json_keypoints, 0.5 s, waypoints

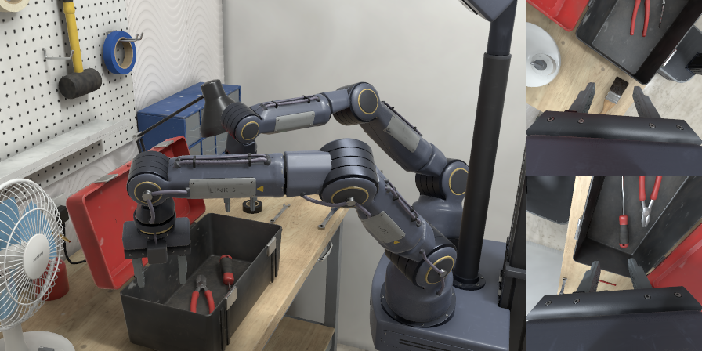R 478 161 206, 13 -21 -97, 87 50 1, 46. L 478 505 214, 12 -21 -97, -87 -50 0, 63. Camera -38 1277 789, 35 -85 -38, -93 -38 -1
{"right": {"points": [462.2, 186.2, 322.7, 448.7, 144.5, 206.1, 506.3, 177.7, 206.5]}, "left": {"points": [463.8, 530.4, 330.8, 441.8, 484.4, 214.5, 513.8, 525.6, 214.2]}}

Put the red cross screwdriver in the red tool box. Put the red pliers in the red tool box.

{"right": {"points": [451.3, 186.3, 331.7, 437.4, 144.4, 215.3, 495.0, 177.5, 215.5]}, "left": {"points": [464.3, 530.4, 330.6, 442.4, 484.5, 214.2, 514.4, 525.7, 213.9]}}
